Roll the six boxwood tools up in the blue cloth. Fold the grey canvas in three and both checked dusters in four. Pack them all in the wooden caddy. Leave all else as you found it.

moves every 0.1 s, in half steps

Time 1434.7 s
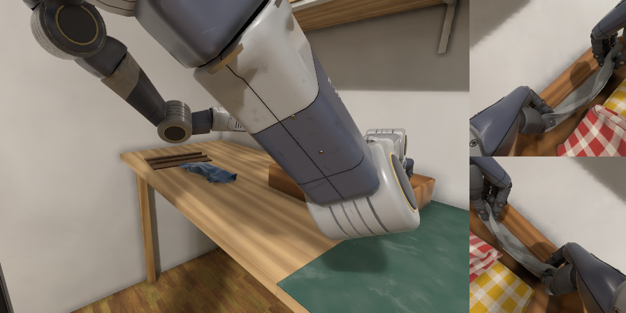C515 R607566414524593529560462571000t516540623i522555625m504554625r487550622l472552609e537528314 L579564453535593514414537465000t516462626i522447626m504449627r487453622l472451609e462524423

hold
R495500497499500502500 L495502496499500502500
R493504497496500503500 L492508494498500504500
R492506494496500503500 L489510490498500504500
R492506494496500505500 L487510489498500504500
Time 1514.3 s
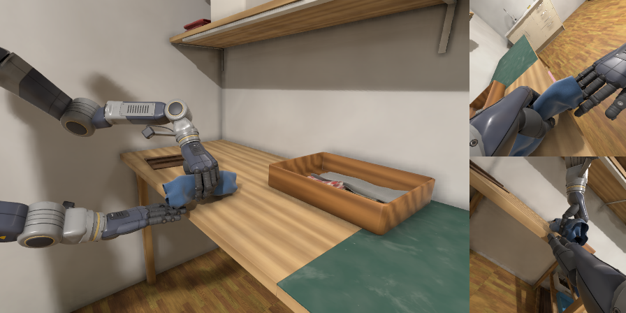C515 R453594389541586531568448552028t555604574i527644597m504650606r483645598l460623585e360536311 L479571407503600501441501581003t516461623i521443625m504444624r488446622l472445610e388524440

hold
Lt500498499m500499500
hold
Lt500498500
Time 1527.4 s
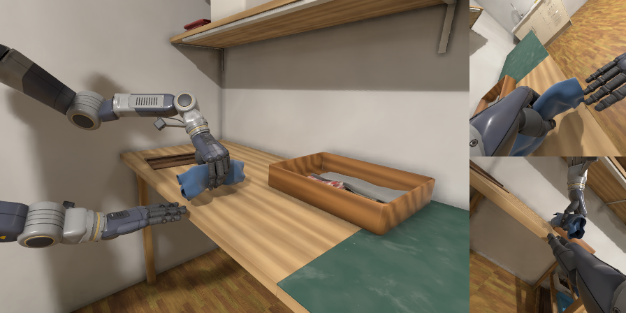C515 R453594389541586531568448552028t555604574i527644597m504650606r483645598l460623585e360536311 L487566413505600502436502577006t515465625i521443626m504444625r487449622l472447610e393519440

Rm500503496
Rm500504495
hold
R496498494 L497494501500498500500
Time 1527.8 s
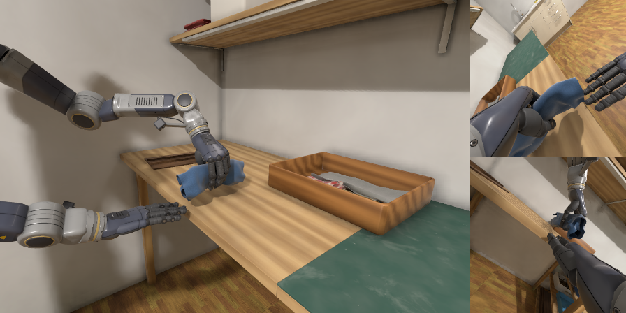C515 R453594389541586531568448552028t555604574i527644597m504650606r483645598l460623585e360536311 L487566413505600502436502577006t515465625i521443626m504444625r487449622l472447610e393519440

R496494480500502500500 L496488503500496500500
R495488469500504500500m500499500 L497482505500494500500
R494486462500504500500m500503496 L497478505500492500500
R496486458500504500500 L497476505502492501500
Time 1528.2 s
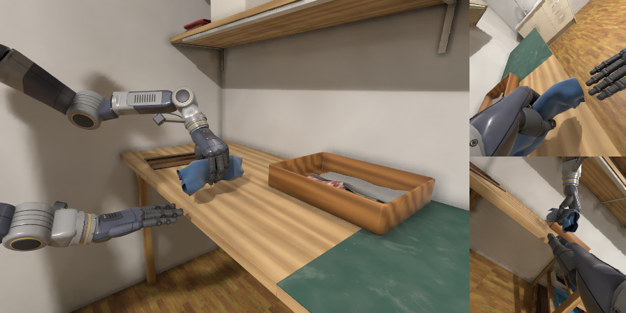C515 R452591382542586530570449550028t555604574i527644597m504649608r483645598l460623585e358533307 L487562415505600502432502573006t515465625i521443626m504444625r487449622l472447610e393519441

R499484455500506500500 L497476505500490500500
R503480457500506500500 L499478506500490500500
R503480462500506500500 L498480508500488500500
R508480466 L498478508500488500500
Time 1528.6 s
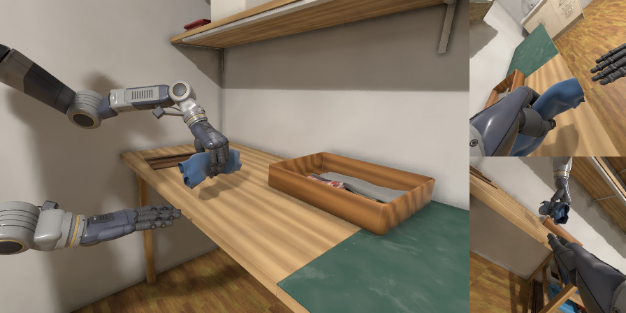C515 R453587373543586528572449547028t555604574i527644597m504650606r483645598l460623585e355530302 L487558416505600503426502567006t515465625i521443626m504444625r487449622l472447610e392518443

R510478469500504500500 L497482510500488500500e494496513
R514476471500506500500 L498482513501486498500e491496514
R516474472 L498484517501484498500
R516472472500504500500 L497484516501482498500
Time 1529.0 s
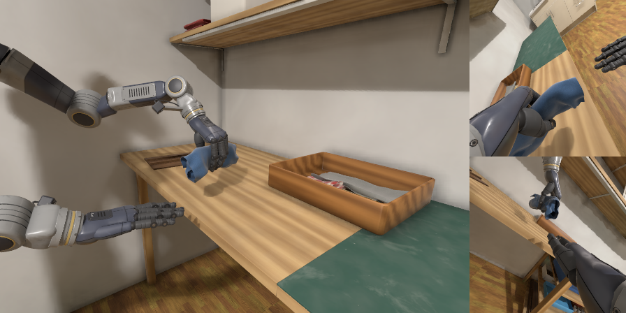C515 R456582367544586527573449545028t555604574i527644597m504650606r483645598l460623585e354528300 L487554420505600503419502558006t515465625i521443626m504444625r487449622l472447610e390518445

R514470471499504502500 L496484518498480499500
R514468471497504501500 L497484521498480499500
R516468472497506501500 L498486523501480498500
R515468474 L498486523502478496500
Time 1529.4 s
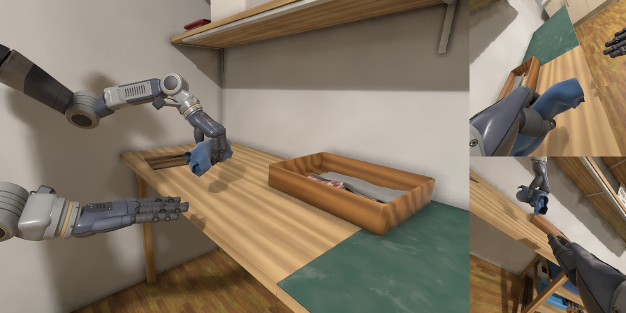C515 R459576361544587525575450543028t555604574i527644597m504650606r483645598l460623585e352526301 L486552424505600504412503547006t515465625i521443626m504444625r487449622l472447610e387519447

R517466475499504502500 L495486524501478498500
R516464477499504502500 L495486524499478497500
R516464477499504502500 L495488524499476497500
R512466479499504502500 L495488524501476498500
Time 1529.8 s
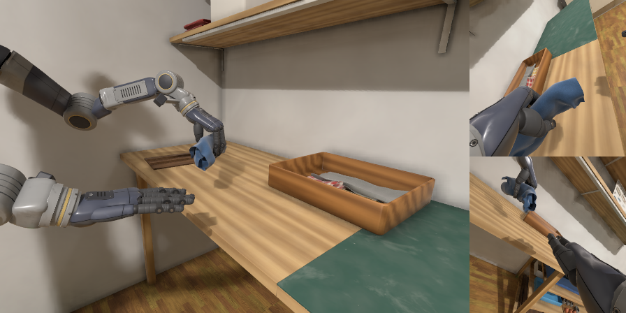C515 R464568355543588522577452541028t555604574i527644597m504650606r483645598l460623585e351526302 L486549430507600504404505528006t515465625i521443626m504444625r487449622l472447610e385520448

R514468480500504500500 L495488524502478496500
R498500499500500500500 L498498499500500500500
hold
hold
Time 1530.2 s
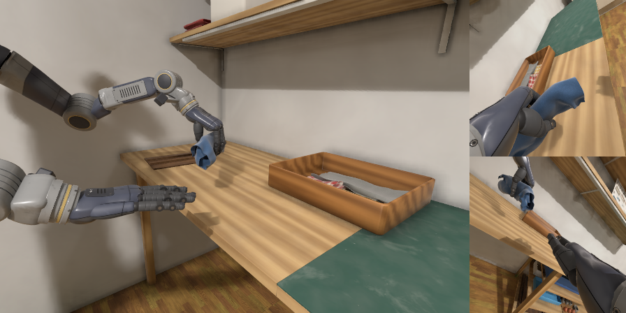C515 R464567355542588522578452541028t555604574i527644597m504650606r483645598l460623585e351526303 L485549431506600504404505526006t515465625i521443626m504444625r487449622l472447610e384521448

hold
R498498499
hold
hold
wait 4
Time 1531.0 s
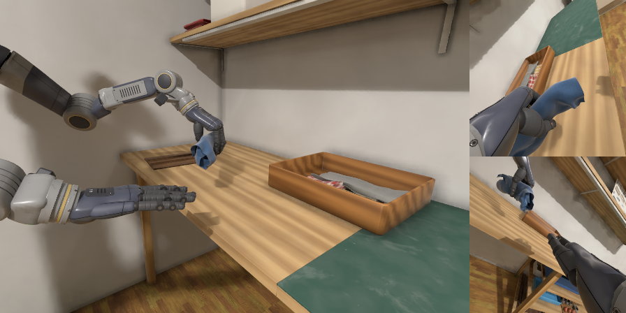C515 R464567355543588522578452541028t555604574i527644597m504650606r483645598l460623585e351526303 L485549431506600505404505526006t515465625i521443626m504444625r487449622l472447610e384521448

hold
hold
Rm500499500e506502487
R500498500m500503496
R509492500m500504495 L497496507501494498500
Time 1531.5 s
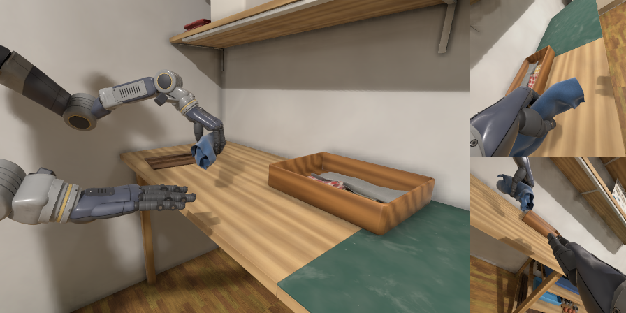C515 R464567355542588522578452541028t555604574i527644597m504649608r483645598l460623585e352526301 L485549431507600505403505525006t515465625i521443626m504444625r487449622l472447610e384521448

R516486499500502500500e513516511 L493494514501488498500
R523482498499502502500 L491494518499482497500
R530478499499502502500 L492494521499480497500
R531474500499502502500m500499500 L492494525502478496500
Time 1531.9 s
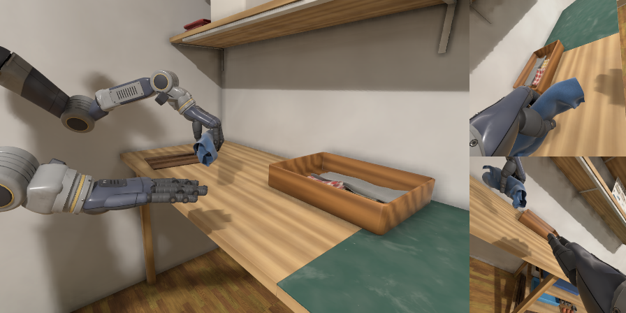C515 R470563355542588521579453540028t555604574i527644597m504650606r483645598l460623585e356531305 L484548436508600505401507512006t515465625i521443626m504444625r487449622l472447610e382522449

R533472501498504504500m500503496 L489494528502476496500
R538472500 L488494530502476496500
R540470500499502502500 L489494532502474496500
R540468500499504502500 L489494532501472498500
